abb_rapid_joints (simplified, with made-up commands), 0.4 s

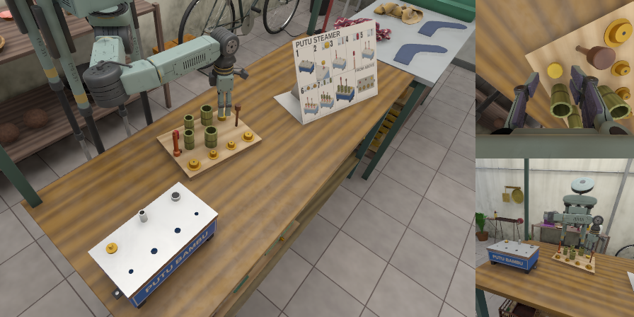R joints 41 98 -80 120 -79 94 26, 613 140 79, 0 0 -100, 81 -58 0, 56. Torso joints 618. Base. Camera 1187 -515 781, -39 53 -75, 76 65 7
MoveAbsJ [41.1,97.7,-80.4,120.2,-78.6,94.2,25.8], v10, fine, tool0;
g_MoveTo 56.5;
Set_torso [618.3];
Set_base [0.0,0.0,0.0];

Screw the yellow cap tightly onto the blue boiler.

MoveAbsJ [41.2,95.8,-83.9,121.1,-82.0,92.1,26.1], v80, fine, tool0;
g_MoveTo 26.5;
